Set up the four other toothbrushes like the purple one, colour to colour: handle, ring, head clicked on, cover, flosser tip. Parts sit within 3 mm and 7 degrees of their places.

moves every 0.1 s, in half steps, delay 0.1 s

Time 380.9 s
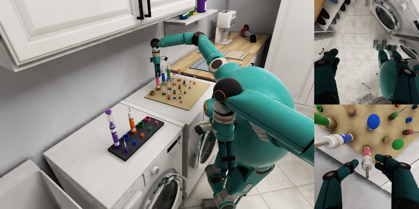C534 R485660588500600499512499401038t500472646i512527646m488527647e559593574 L538626356501600500490500600126t500575645i512426647m488426647e588584304

R500506500
hold
hold
R500500500
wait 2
R498500501t500505500i500496500m500494500
R497500500
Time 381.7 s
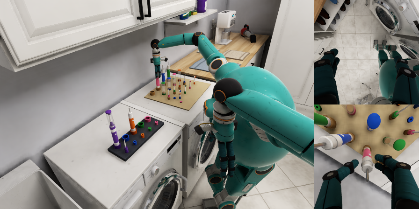C534 R485661588500600499512499401038t500472646i512527646m488527647e559593574 L538626356501600500490500600126t500575645i512426647m488426647e588584304

R497500500t500505500i500496500m500494500
Rt500505500i500496500m500494500
Rt500505500i500496500m500494500
Rt500505500i500496500m500494500
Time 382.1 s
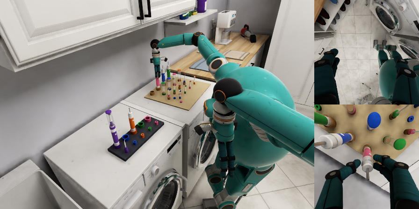C534 R485661588500600499512499401026t500478646i512522646m488520647e558593574 L538626356501600500490500600126t500575645i512426647m488426647e588584304

Rt500501500i500496501m500499500
Ri500496500m500499499
Ri500495500
Ri500494499
Rt500504499i500498499m500497499
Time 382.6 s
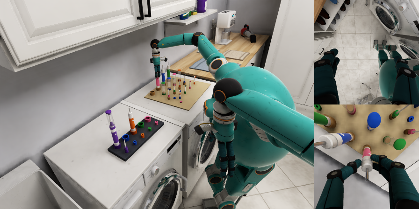C534 R485661588500600499512499401021t500479646i512516647m488518647e558593574 L538626356501600500490500600126t500575645i512426647m488426647e588584304

Rt500508498i500497499m500495499
Rt500509497m500494498
Rt500507497i500496498
Rt500507497i500495498m500493498
R500498500
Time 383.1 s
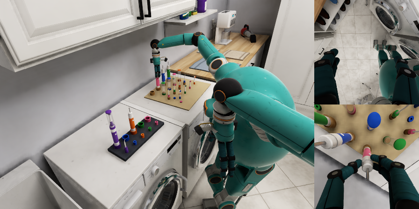C534 R485661588500600499512499401019t500481645i512516646m488518647e558593574 L538626356501600500491500600126t500575645i512426647m488426647e588584304

R500492500
R500484500
R500476500
R500470500t500508497i500494498
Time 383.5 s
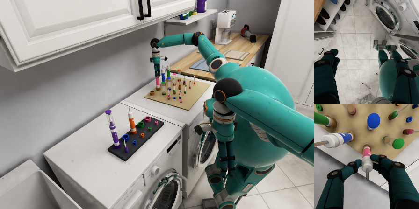C534 R485658588500600499512499401019t500481645i512516646m488518647e559593574 L538626356501600500490500600126t500575645i512426647m488426647e588584304

R500474500m500493498
R500480500t500509497i500493498m500492498
R500488500
R500492500
